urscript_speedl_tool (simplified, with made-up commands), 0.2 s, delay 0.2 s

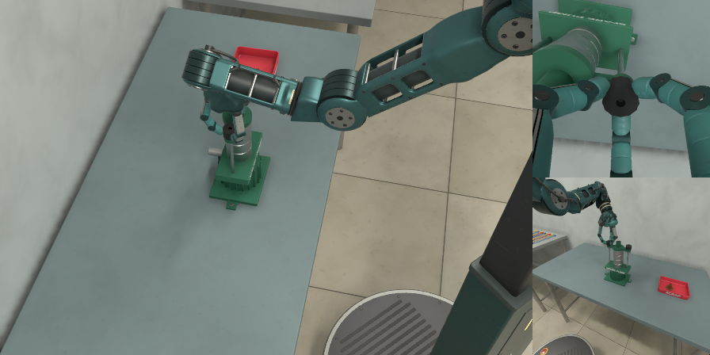R -77 1112 984, 0 100 0, -55 0 -83, 24, tips 0 -20 152, 17 10 151, -18 11 151. Base. Camera 1363, 0 79 61, 100 0 0

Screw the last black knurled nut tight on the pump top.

speedl(in_tool([-0.003, -0.003, 0.000, 0.00, 0.00, -0.25]), a=5)
rq_move(219)
set_thumb([0.000, -0.113, 0.058])
set_index([0.125, 0.073, 0.088])
set_middle([-0.128, 0.075, 0.088])
set_base([0.000, 0.000, 0.00])
